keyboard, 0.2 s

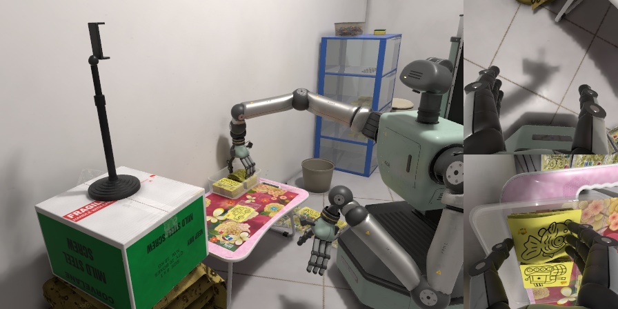R 21 700 1526, 3 100 -2, 80 -4 -60, 88, tips 0 -56 145, 23 51 146, 0 50 146, -23 50 146. L 238 766 983, -42 91 -7, -15 0 99, 126, tips 0 76 145, 23 -74 147, 0 -74 147, -23 -74 147. Camera 1021, -1 37 93, 100 3 0

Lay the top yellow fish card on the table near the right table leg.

R> a2 w1 x9 thumb 0 10 1 index 0 -8 1 middle 0 -8 1 ring 0 -7 1
